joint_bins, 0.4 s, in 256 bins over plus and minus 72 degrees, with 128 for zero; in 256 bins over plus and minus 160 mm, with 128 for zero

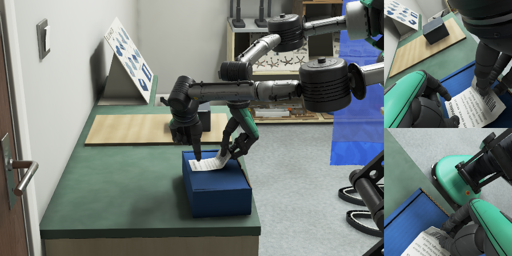R joints 82 20 -90 84 83 -88 -129, 492 -18 98, 52 13 -85, -82 -21 -53, 0, tips 16 38 124, 24 50 126, 5 48 124, -11 43 55, -22 42 50. L joints 83 11 -91 44 121 -65 -58, 570 -10 106, -16 -1 -99, -12 99 1, 16, tips 15 -25 124, 15 -69 126, 6 -44 74, -10 -40 66, -22 -39 60. Torso joints 294. Base. Camera 592 1365 682, -1 -94 -35, -100 1 -1

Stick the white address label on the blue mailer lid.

128 128 128 129 128 128 129 0 128 128 128 128 128 128 128 128 128 128 128 128 128 128 128 128 128 128 128 128 128 128 43 128 128 128 128 128 128 128 128 128 128 128 128 128 128 128 128 128 128 128
